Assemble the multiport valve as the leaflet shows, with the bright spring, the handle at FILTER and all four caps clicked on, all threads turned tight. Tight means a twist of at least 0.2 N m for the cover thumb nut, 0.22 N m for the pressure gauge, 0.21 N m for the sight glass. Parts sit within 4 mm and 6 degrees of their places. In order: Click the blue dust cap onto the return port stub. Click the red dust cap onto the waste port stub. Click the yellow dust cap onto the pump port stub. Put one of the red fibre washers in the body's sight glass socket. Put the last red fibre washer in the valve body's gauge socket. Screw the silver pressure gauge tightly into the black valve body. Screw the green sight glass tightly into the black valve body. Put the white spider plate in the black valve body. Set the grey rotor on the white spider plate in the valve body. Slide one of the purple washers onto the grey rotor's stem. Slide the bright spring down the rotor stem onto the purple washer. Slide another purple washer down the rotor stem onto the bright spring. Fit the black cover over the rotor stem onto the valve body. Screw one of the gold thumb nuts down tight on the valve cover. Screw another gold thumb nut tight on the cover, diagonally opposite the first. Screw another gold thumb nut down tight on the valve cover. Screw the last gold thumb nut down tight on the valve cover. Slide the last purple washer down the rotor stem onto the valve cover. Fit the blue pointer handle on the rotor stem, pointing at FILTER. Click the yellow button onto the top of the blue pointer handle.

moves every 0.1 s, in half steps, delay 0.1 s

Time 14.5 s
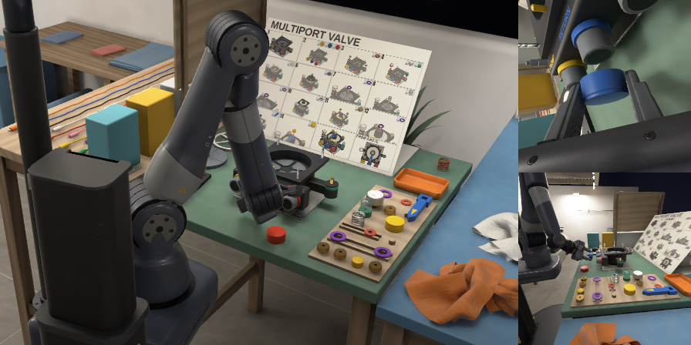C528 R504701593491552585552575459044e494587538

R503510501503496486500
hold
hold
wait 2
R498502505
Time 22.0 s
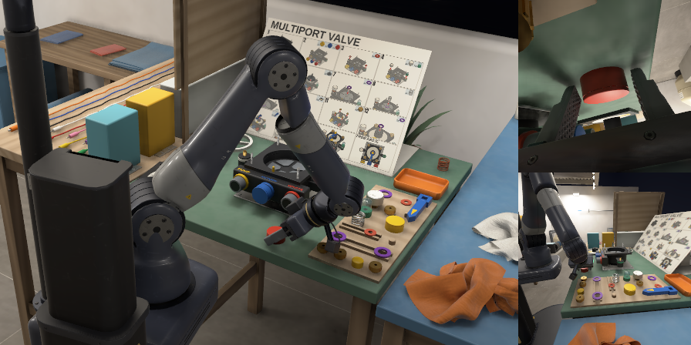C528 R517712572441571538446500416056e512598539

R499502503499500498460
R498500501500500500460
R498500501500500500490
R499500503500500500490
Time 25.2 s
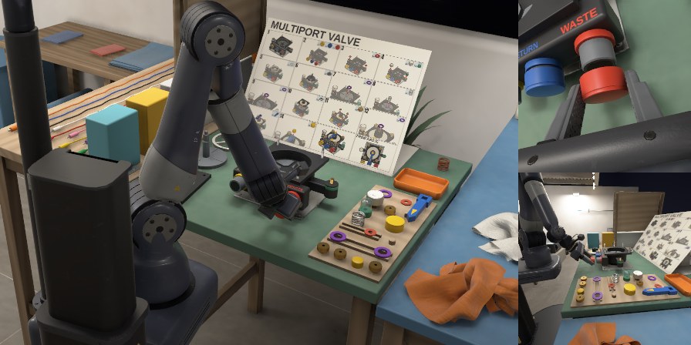C528 R522702585520569569583525450044e483582534

R510500522
R511500524
R510502522
R508502516
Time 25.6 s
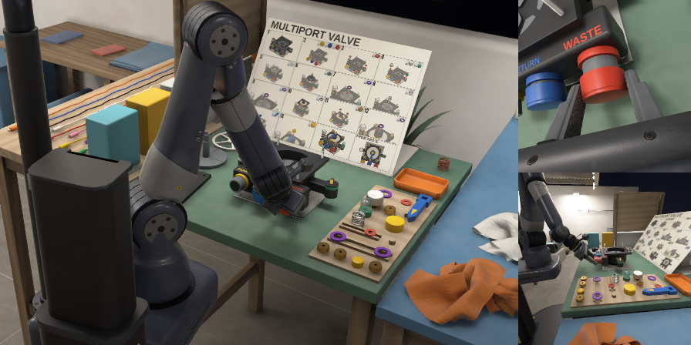C528 R525702589520570569583525450044e485583536

R506500515
R506500515
R506502515
hold
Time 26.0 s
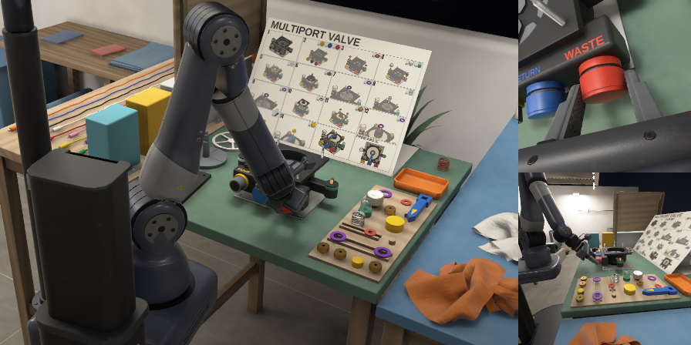C528 R526702591520570569583525450044e485583537

hold
R503502509
R500500506
R498500501
R495500498
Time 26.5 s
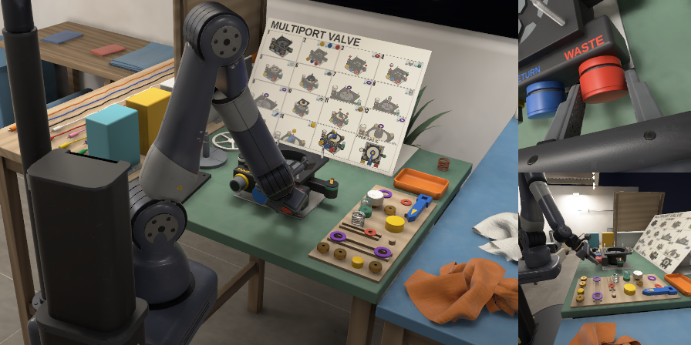C528 R526702591520570569583525450044e485583537

hold
hold
R495500498499498503510
hold
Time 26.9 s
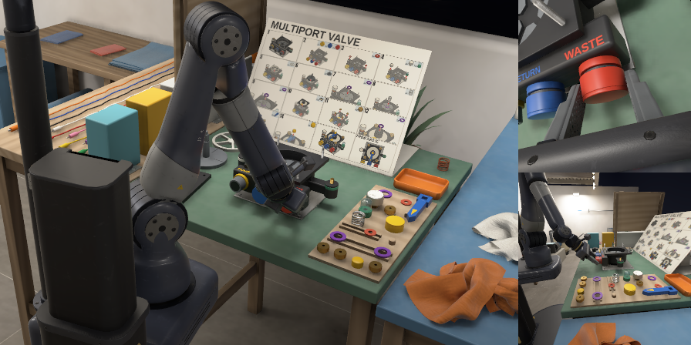C528 R526702591521569569583525450044e485583537

hold
hold
R499494496
R495482487
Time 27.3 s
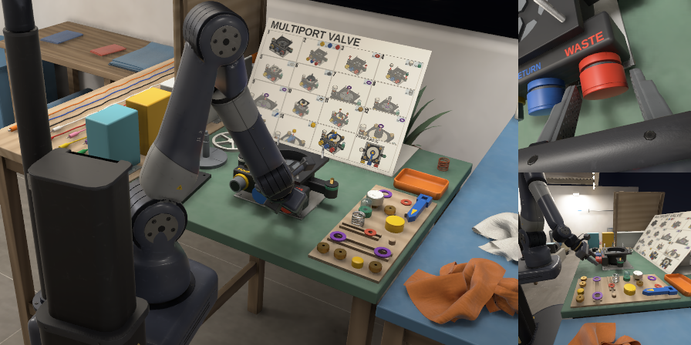C528 R525701590519570569583526451054e485583536

R493476481
R493478481
R496484489
hold
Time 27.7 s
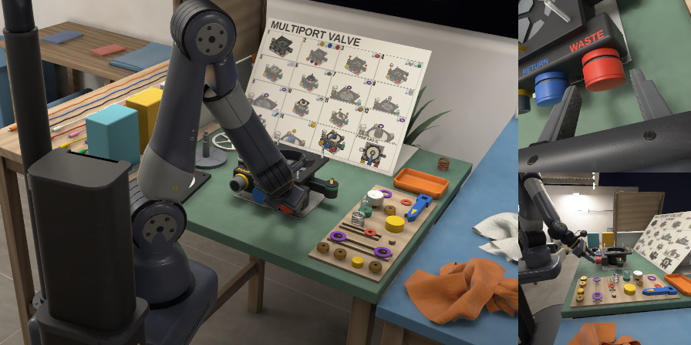C528 R524697586519570569583526451054e479581532

hold
hold
R505492502502508510507
R518484502503516525500
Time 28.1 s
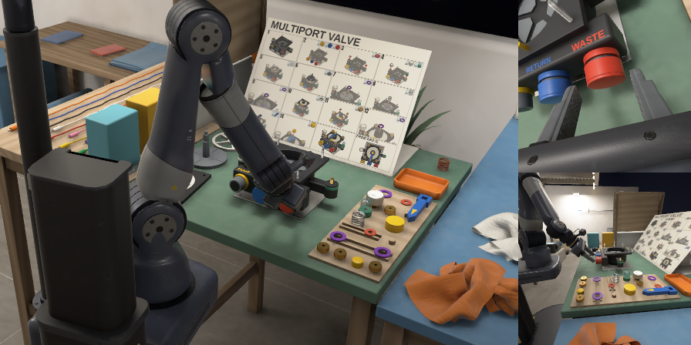C528 R524696586519570569583526451054e478580531

R539484503503524542500
R559488504501532555500
R578492503499540566500
R593498504495546574500
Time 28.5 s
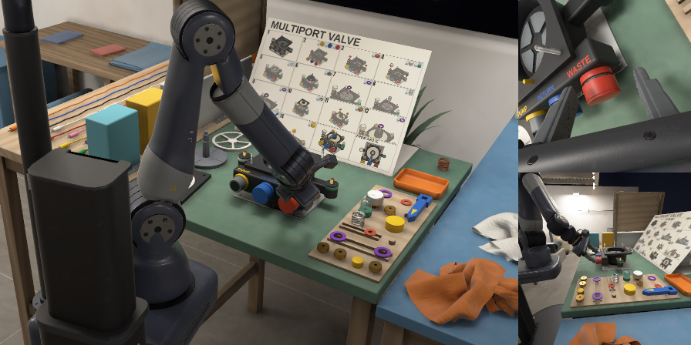C528 R532693586510573568562549439061e481581531

R604502504492548577500
R608504503489550579500
R608506503484552578500
R608506505481554575500
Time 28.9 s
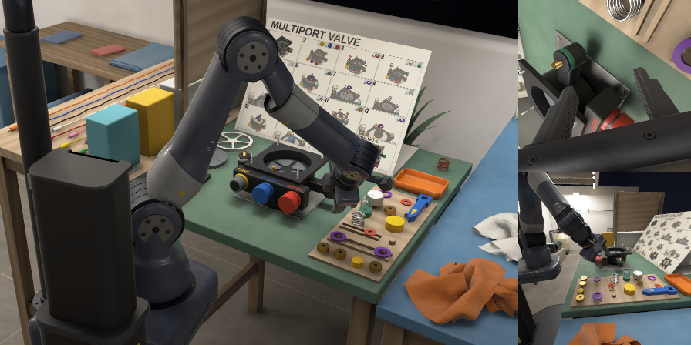C528 R554692585490576564503564424061e502590534

R606506505478552574500
R604510504474550574500
R589514505473546565500
R566516506475538554500
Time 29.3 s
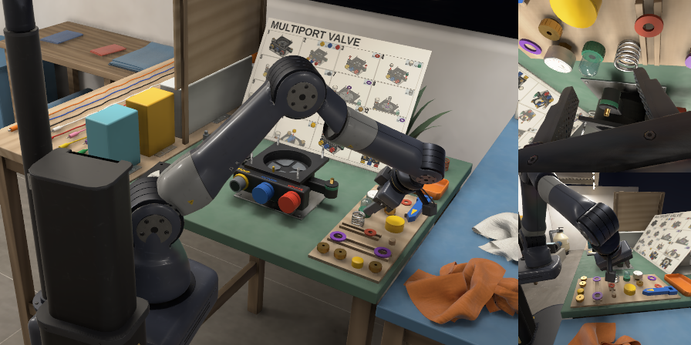C528 R578694585469575559443535426061e524609536

R544516505481530541500
R525516504488520526500
R510512503494510513500
R501506502498504505500
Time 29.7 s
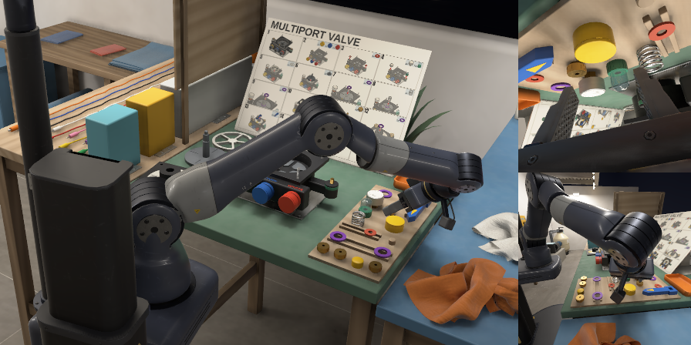C528 R589698586458571556421502439061e536627538

hold
hold
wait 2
R499498503
hold
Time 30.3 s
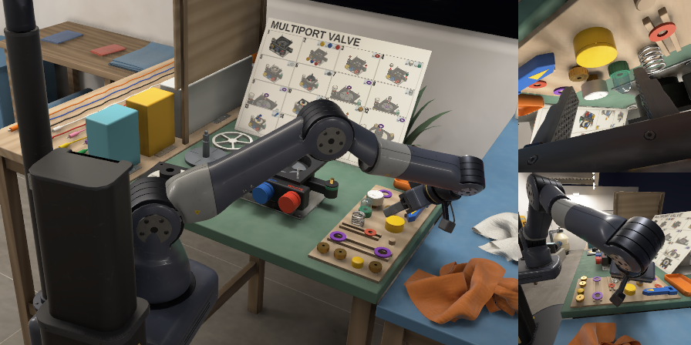C528 R589698586458571556420500440061e536628538

R498498501
hold
hold
R499516503500500500495
R499532503
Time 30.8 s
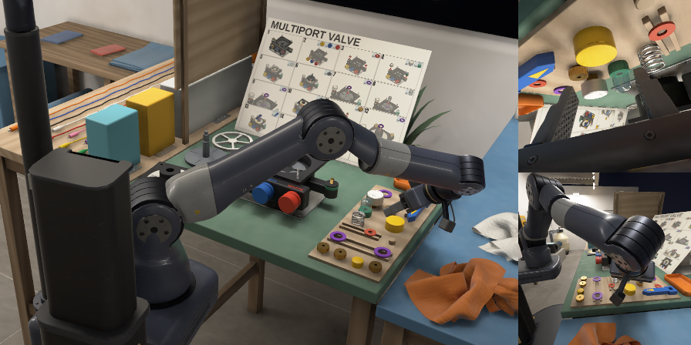C528 R589698585458571556420500440061e536628538

R500544504
R499544503
R499534503
R498520501
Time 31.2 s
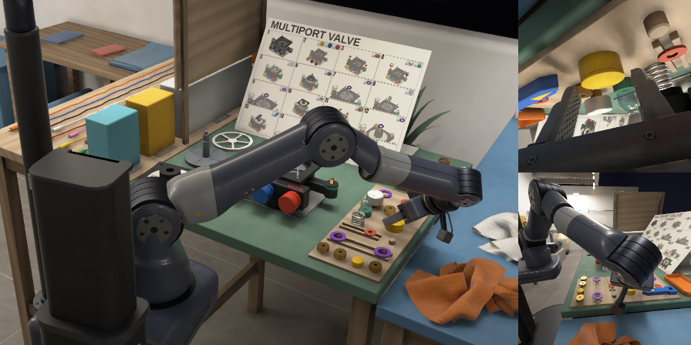C528 R589706586457571556420500440056e538632538

R498510501
hold
R499500503
R499500503500500500460
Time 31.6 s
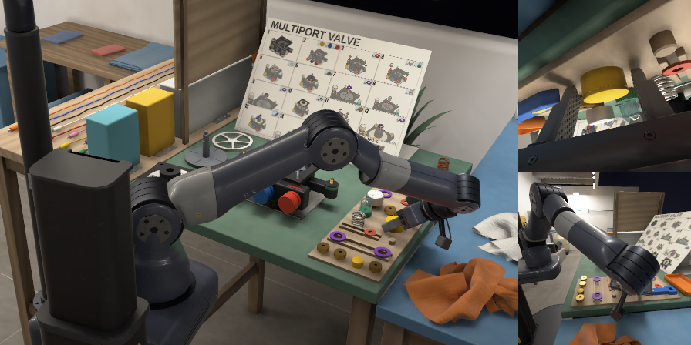C528 R589709586458571556420500440056e539634538

R499500503500500500460
R498498501499500498460
R498498501499500498460
R498500501500500500490
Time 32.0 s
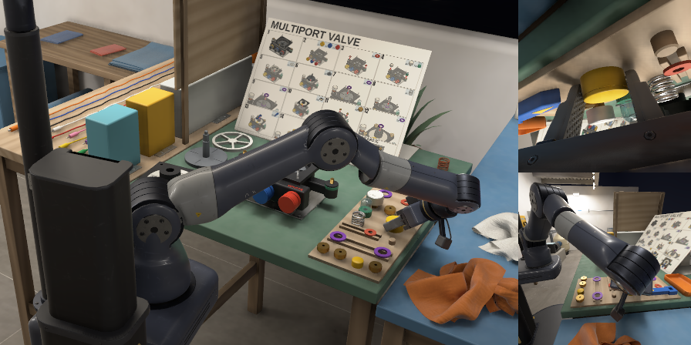C528 R589709586458571556420500440044e539633538

R499502503500500500490
R499500503500500500490
hold
hold
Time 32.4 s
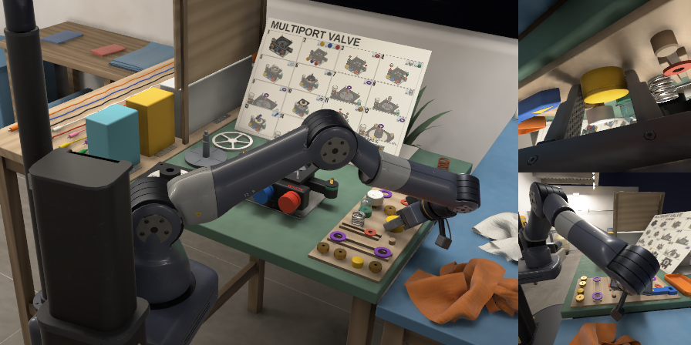C528 R589709586458571556420500440044e539633538

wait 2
R498484501
R496466501
R487440499508494493500
R472424500515488484500
R446418503523482475500
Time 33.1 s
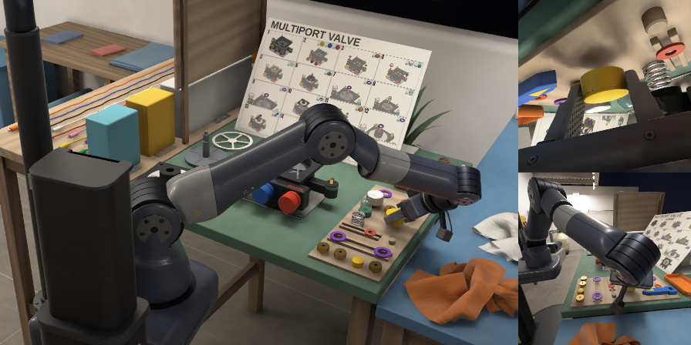C528 R588702586458571557421503439044e537628538

R418424509528476466500
R401442515529474464500
R392458519529472462500
R387468523525472459500
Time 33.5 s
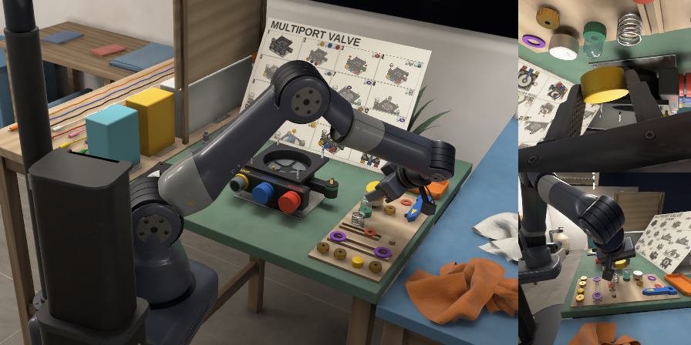C528 R572687587465568565436533431044e521606536

R387474523525474459500
R384476521525476459500
R386476521523476458500
R387476523523476458500
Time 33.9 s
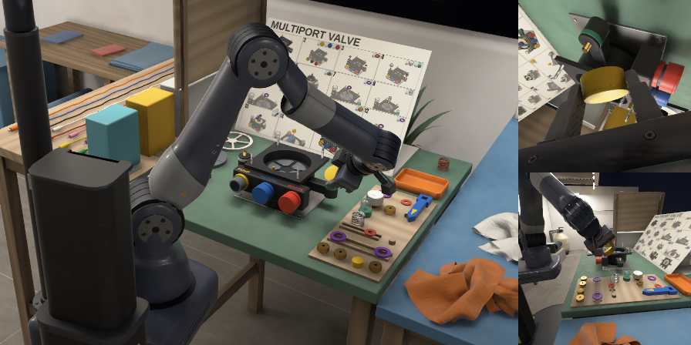C528 R548681592474564572465563431044e501590534

R385476523522476456500
R385476523520476456500
R384478521519478454500
R385486523519478453500
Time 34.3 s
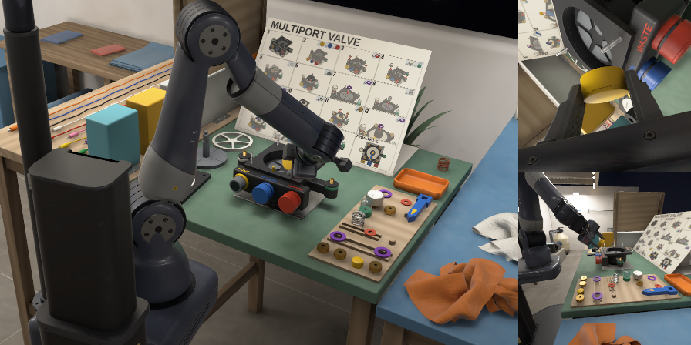C528 R523675597482560578502579439044e479581531

R385498523519478453500
R393528522519478453500
R411558518518480455500
R437582515513486465500
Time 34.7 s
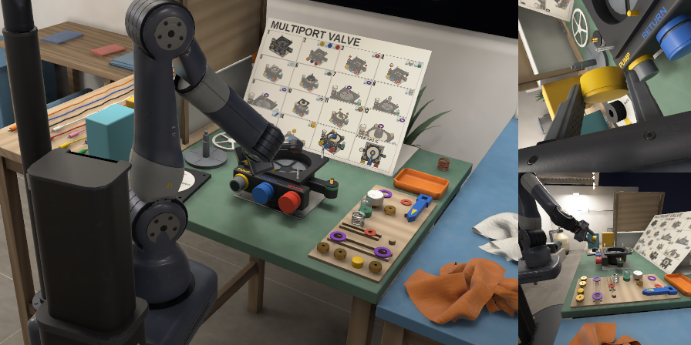C528 R499676602490554584540579454044e462578527

R463592509506490476500
R484586504503494484500
R496568501503498490500
R498548501502498493500
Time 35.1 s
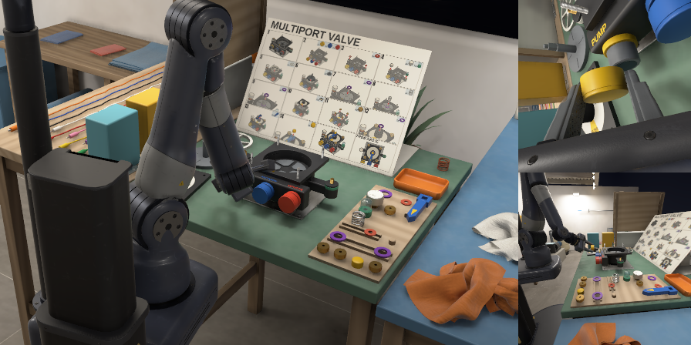C528 R490694603493550586558572463044e480583542

R499530503
R497514503
hold
R498500501
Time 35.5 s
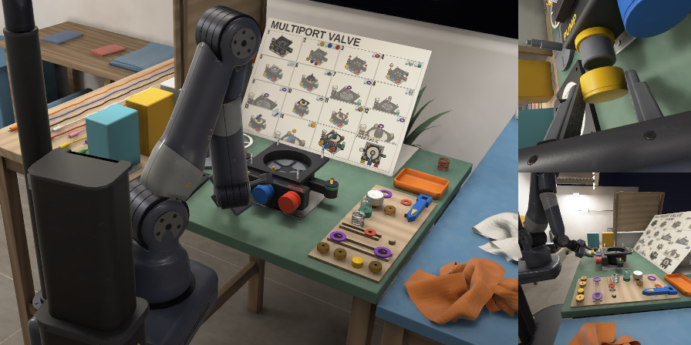C528 R489701603494549587561571464044e490588550

hold
hold
R503502508502500499500
R507502514503500497500
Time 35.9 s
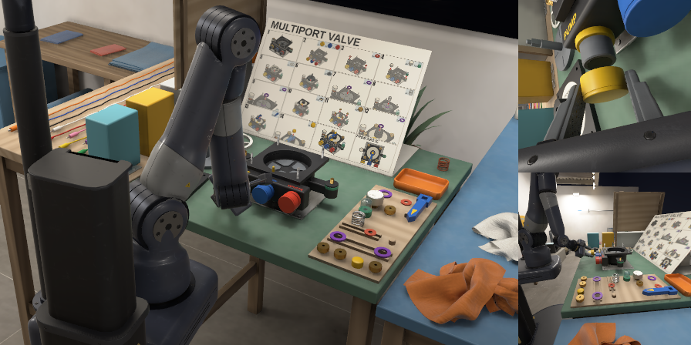C528 R489701603494549587561571464044e490588550

R509502518
R509500520
R510500522
R511500524
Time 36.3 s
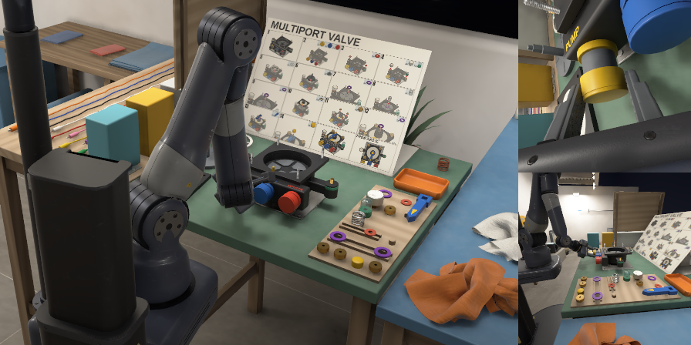C528 R492701607495548587561571465044e490589552

R509500520
R508502516
R506502515
R507500514502502499500
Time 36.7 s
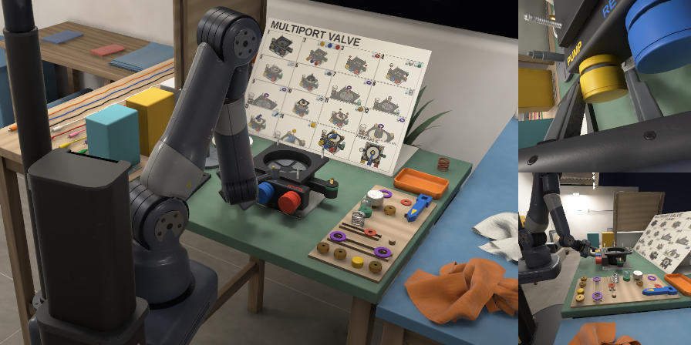C528 R494701610494548587561571465044e490589553

R506502515
hold
hold
R503502509
R500500506
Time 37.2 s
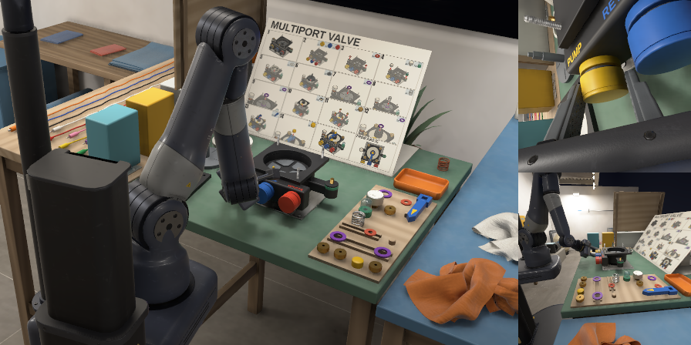C528 R494701610494549587561571464044e490589553

R498500501
R497500497
hold
R497500497
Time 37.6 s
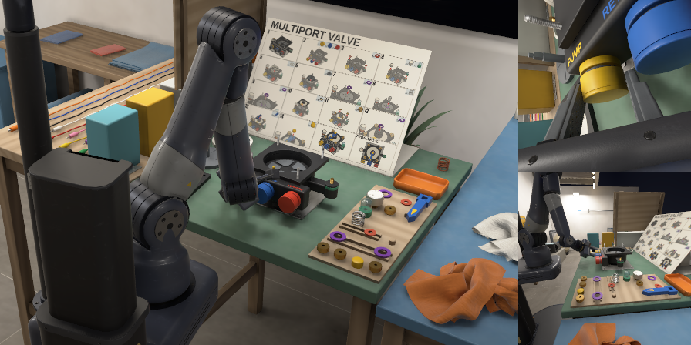C528 R494701610495548588561571464044e490589553

hold
hold
R497500497500500500510
hold
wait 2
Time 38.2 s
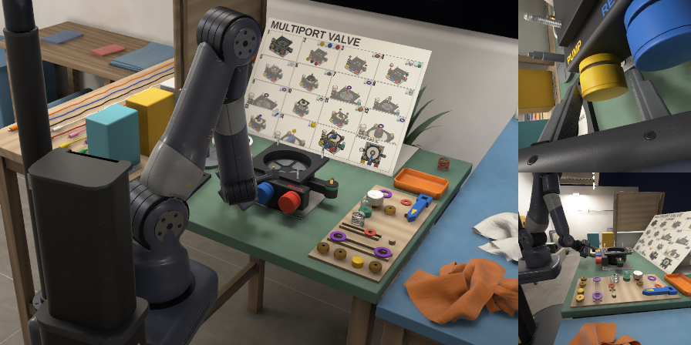C528 R493701609495548587561571464054e490589552

R500496494
R501488480
R501484474
R502486476
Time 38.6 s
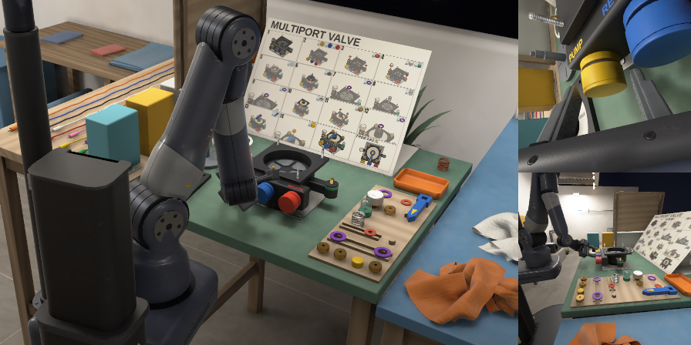C528 R494699607495548588561571465054e489588550

R503490484
R500496494
hold
hold
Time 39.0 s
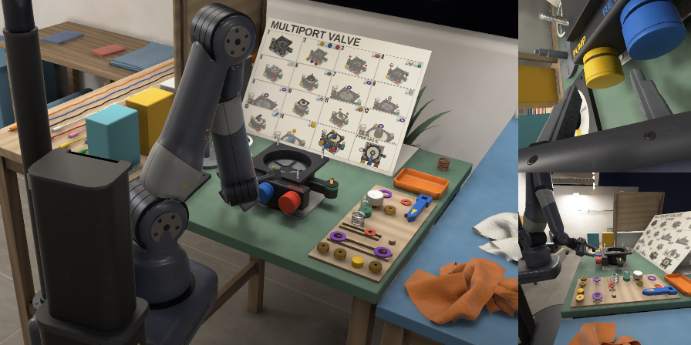C528 R494697603495548588561571465054e488586545

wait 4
R500502504
hold
hold
hold
R501486502499498496490
